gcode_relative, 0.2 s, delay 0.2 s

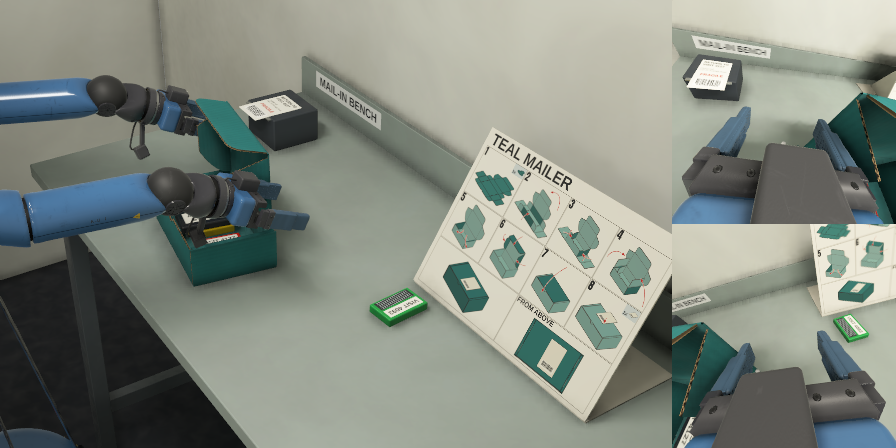R 613 -150 154, 90 19 -40, 18 -98 -5, 91. L 577 180 154, 92 1 -40, 3 -100 5, 91. Base. Camera 201 -1545 1055, 28 79 -54, 94 -33 1

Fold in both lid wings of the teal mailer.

T1 G91 G1 X-15.7 Y-1.6 Z-8.5 A0.1 B0.6 C0.5 S94.0
T2 G91 G1 X-15.8 Y-1.8 Z-8.9 A-0.4 B0.5 C-0.1 S94.0
